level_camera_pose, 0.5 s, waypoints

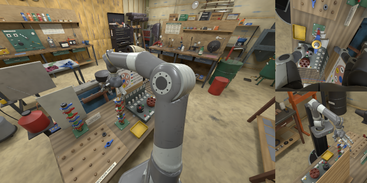R -158 444 541, -3 100 1, -85 -3 53, 88, tips 0 -57 176, 30 124 157, 0 54 178, -30 125 157. Camera 769, 0 60 80, 100 0 0
R460611385497600501415497553088t500500500i500500500m500500500r500500500

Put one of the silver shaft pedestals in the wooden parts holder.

R460619385497600501415497553072t500509500m500491500
